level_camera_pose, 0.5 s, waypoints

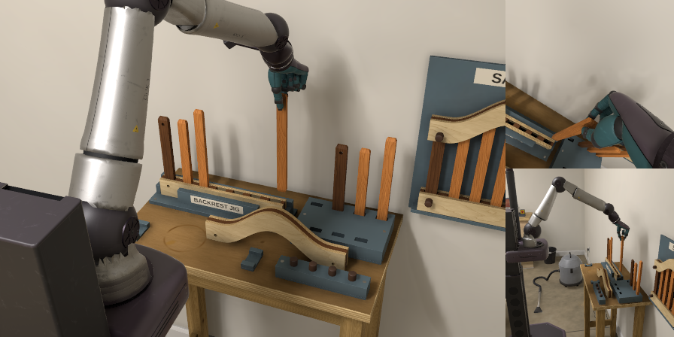R 53 629 1260, -1 100 -1, 39 1 92, 0, tips 15 36 124, 16 58 125, 7 45 63, -10 42 56, -22 42 51. Base. Camera 1761, -1 54 84, 100 2 0
R513657565499600499539501592000t500500500i500500500m500500500r500500500l500500500 B500500500

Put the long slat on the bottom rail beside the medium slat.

R482657572499600498540502592000t501515495i502486495r500501499
